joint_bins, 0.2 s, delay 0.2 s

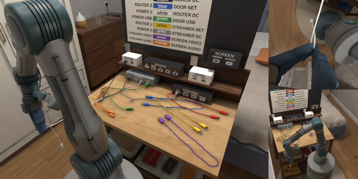R joints -73 7 125 11 58 -103, 98 350 88, -20 -11 -97, -17 -97 15, 0. Torso joints 22. Base. Camera -217 -268 645, 74 37 -56, 42 -91 -5

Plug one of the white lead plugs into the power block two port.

120 132 129 131 122 137 1 128 128 128 128
